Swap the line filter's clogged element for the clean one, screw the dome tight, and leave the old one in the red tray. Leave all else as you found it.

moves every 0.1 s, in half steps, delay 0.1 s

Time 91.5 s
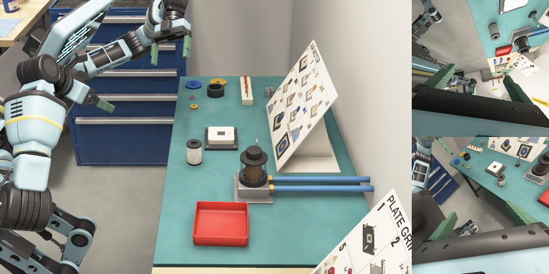C531 R427653552540568562580508440110e404665459 L468657628494563423587466466110e431676708

hold
R500496500 L500496500
R498484501e511492506 L498484501e507498491
R498470501e515482511 L497468499e509488486
R498460501499500498500e513472512 L499458498e509476484
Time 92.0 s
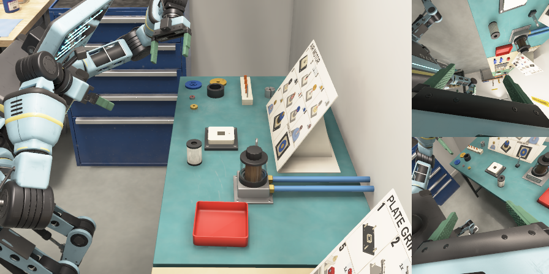C531 R427649552540568562580508440110e406663460 L468653628494563422587465466110e432675706

R499450498e511464513 L500450500e509468484
R500450500e509462512 L498450501499500498500e507464484
R500454500e506464509 L500454500e504466488
R500462500e502466506 L500462500e503466490
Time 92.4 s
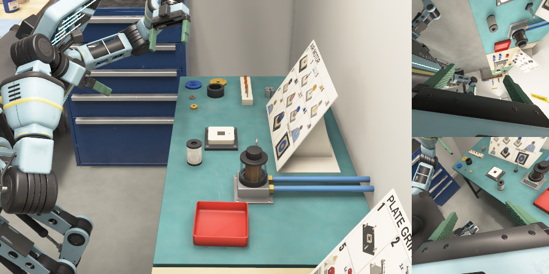C531 R427639552540568562580508440110e408657463 L468644628495563422587465466110e433669704

R500460500e502464506 L500460500e501464491
R498456501e500460506 L500456500e501460491
R498460501e499464503 L500460500e500462494
R500462500e499466503 L500462500e500464494
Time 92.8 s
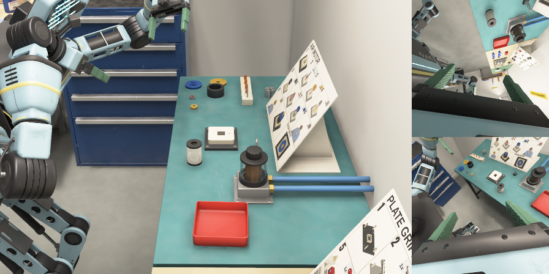C531 R426629552540568562580508440110e408647464 L468633628495563422587465466110e433659701

R502464499e499468503 L500464500e500466494
R502466499e499470503 L500468500e498468494
R500466500e496468501 L502466499e497466493
R501472502e493472499 L502472499e494466496
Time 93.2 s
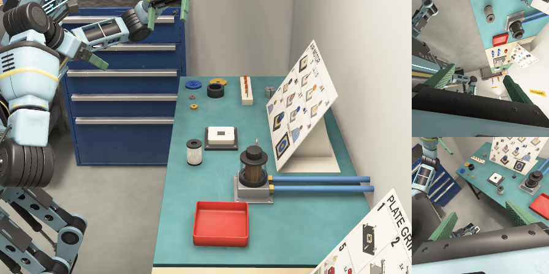C531 R427622552540568562580508440110e408642465 L468626628495563422587465466110e433654700

R504484500 L502488499501500502500e495484498
R504498499501500502500 L503500501e502496495
R502502499
hold
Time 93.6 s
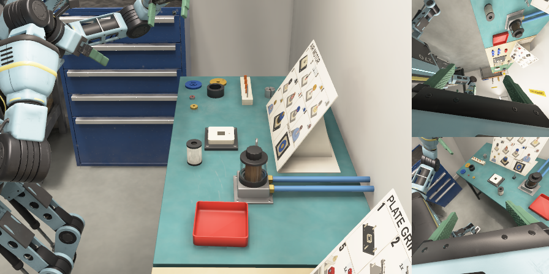C531 R427620552539568562580509440110e407638464 L468624628494563422587466466110e432650699

hold
hold
B502499499
B510495497
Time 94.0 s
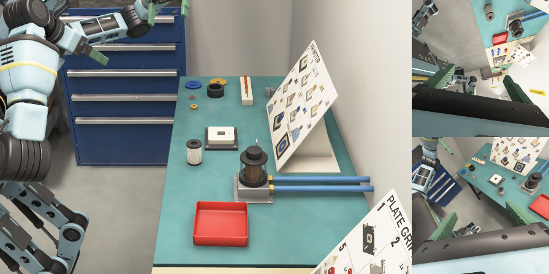C531 R427619552540568562579509440110e407638464 L468624628494563422587466465110e433650699

B521488494
L509502494 B533481490
B543475486
B549472484
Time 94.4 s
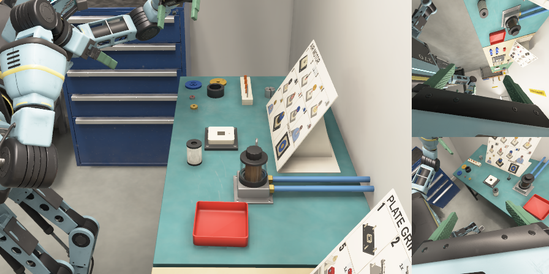C531 R436619544541568561578508438110e413638458 L479624619493563422586465464110e442650692

B552470484
B551471484
B546474486
B538478488
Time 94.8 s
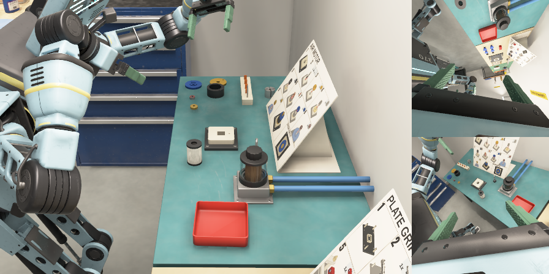C531 R456620524544568559575509434110e427638441 L502624597488563423585466459110e468650673

B528484491
B516491494
hold
hold
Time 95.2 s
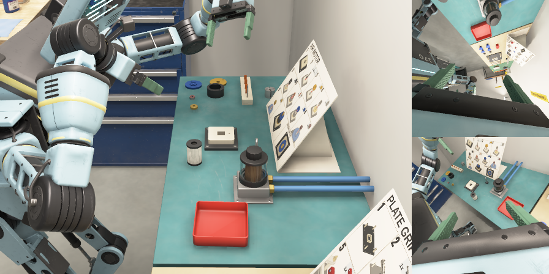C531 R465620514545568558573509433110e436638430 L513624586486563424584466457110e483650661

hold
hold
L503502497
hold
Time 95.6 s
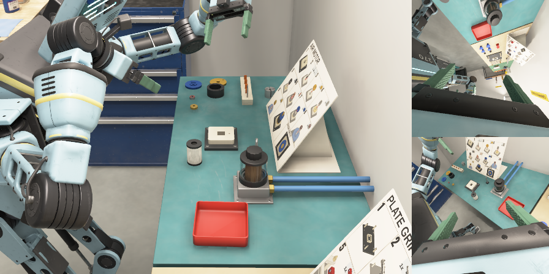C531 R464620515545568558573509433110e435638430 L512624587487563423584466457110e483650661

hold
hold
hold
hold
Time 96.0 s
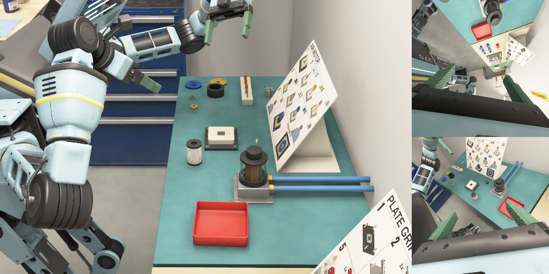C531 R464619515545568558573509433110e435638430 L512624587487563423584466457110e483650661

L499520486499498487500
L497542471498496473493
L496564457500496461500
L496580448504496451489
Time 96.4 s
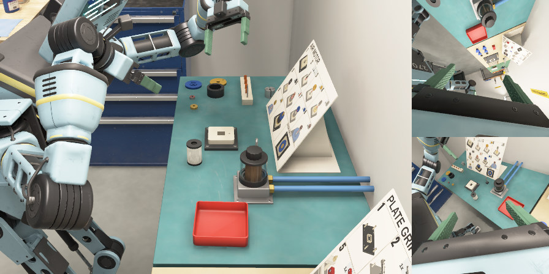C531 R464619515545568558573509433110e435638430 L512630582497563423579454459103e482653663

L497590443511496446500
L499590442517496446494
L507590441527496448500
L516588442536500451495
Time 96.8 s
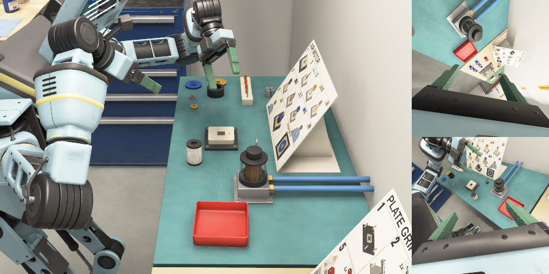C531 R464619515545568558573509433110e435638430 L512652568529568433554430453092e481664664

L523576450544514459500
L527564459550530469496
L526552468555546480500
L522544474558558488496
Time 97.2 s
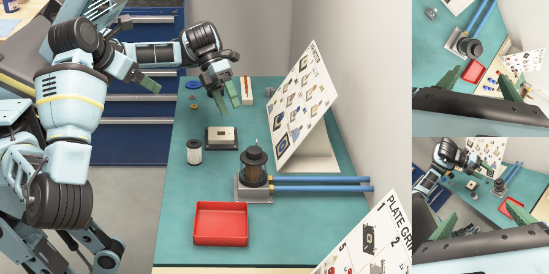C531 R464619515545568558573509433110e435638430 L517667558535580452523443421083e487661651

L522536478553566494500
L524534480551570499496
L527532481548572502500
L531530481545572506496
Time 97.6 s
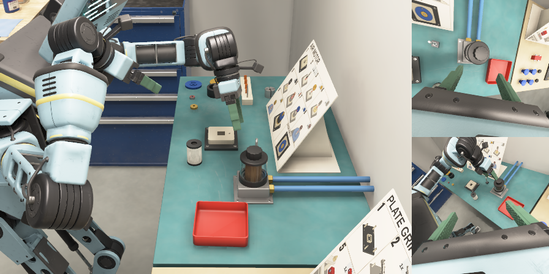C531 R464619515545568558573509433110e435638430 L522674554520594471481475405075e491655640

L534526482542572507500
L532524483537570511500e503456415
L527518487528554510500e498460430
L520510492518538508500e496472446
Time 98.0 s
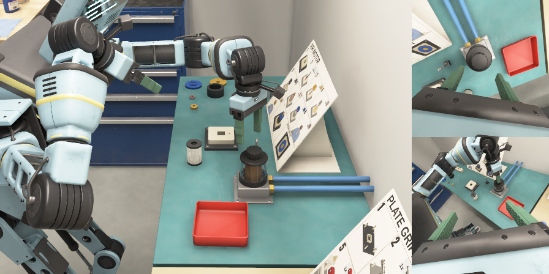C531 R464620515545568558573509433110e435638430 L529680550503600494435498424071e493647621

L511504496509520505500e495484472
hold
hold
hold
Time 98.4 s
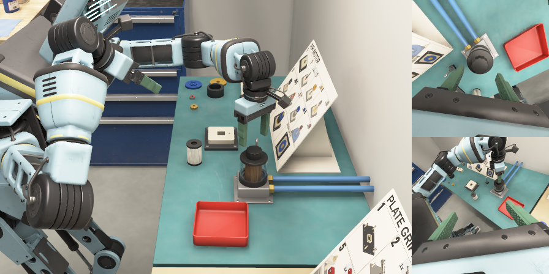C531 R464619515545568558573509433110e436638430 L531681549499600500426499433071e492643614

L504516499501502497493
L506530498501506497487
L504542499500506500500
L504544499500504500500
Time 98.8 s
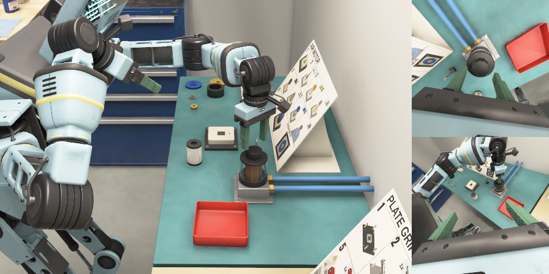C531 R464619515545568558573509433110e436638430 L531686549500600500424500435058e492646614

L502536499500504500500
L500522500
L500516500
L500512500500500500497
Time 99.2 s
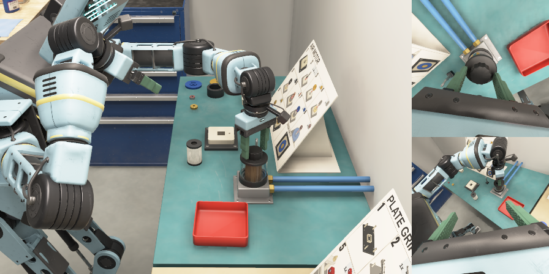C531 R464619515545568558573509433110e436638430 L532692549500600500423500436058e492649614

hold
hold
L500498500500500500475
hold
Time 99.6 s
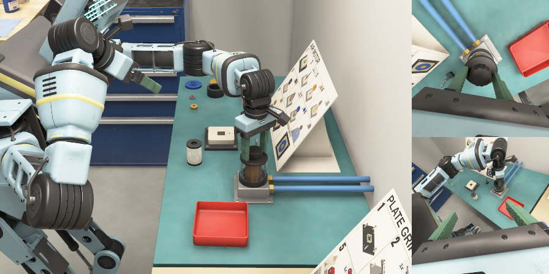C531 R464619515545568558573509433110e436638430 L532693549500600500423500436049e492650614

hold
hold
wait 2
L500500500499454498500
L501500502499408498500
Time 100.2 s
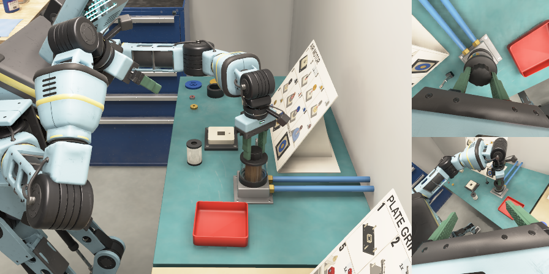C531 R464619515545568558573509433110e436638430 L532693549500600500432500427043e492650615

L501500502502390499500
L501500502502390499500
L500500500502390499500
L500500500502390499500
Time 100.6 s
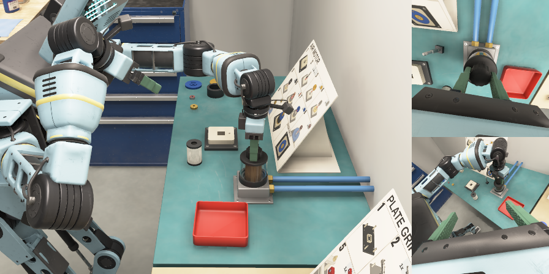C531 R464619515545568558573509433110e436638430 L532693549500600500508500400043e492650614

L500500500502392499500
L501500502502392499500
L500500500502390499500
L500500500502390499500
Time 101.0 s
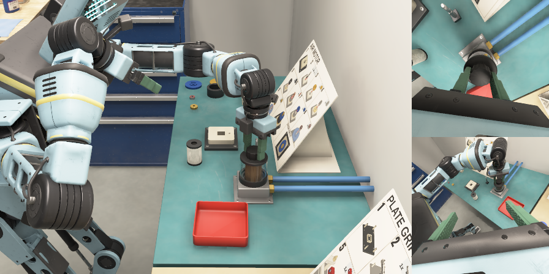C531 R464619515545568558573509433110e436638430 L532693549500600500579500438043e492651614

L500500500503392501500
L500500500501392502500
L500500500500390500500
L500500500500390500500
